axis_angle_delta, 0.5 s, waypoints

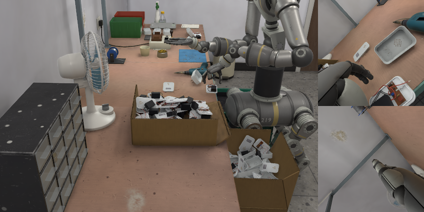R 597 -37 988, 45 13 88, 85 22 -47, 25, tips 46 87 63, 22 120 82, 3 129 86, -15 122 82, -33 103 72. L 432 253 799, 1 0 -100, -99 16 -1, 67, tips 13 1 104, 20 -79 105, 5 -79 105, -8 -34 56, -18 -33 50. Camera 791 1845 1533, -4 -88 -48, -100 5 -1

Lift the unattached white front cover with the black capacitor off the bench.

right position: 0.0 0.0 0.0; gripper: 2.5; thumb: 0.0 0.0 -0.1; index: 0.0 0.1 -0.1; middle: 0.0 -0.1 0.0; ring: 0.0 0.0 0.0
left position: 0.1 0.1 -3.3; rotation: -0.37 -0.56 0.74 0.6; thumb: 0.0 -0.1 0.0; index: 0.0 0.0 0.0; middle: 0.0 0.1 0.0; little: 0.0 0.0 0.0
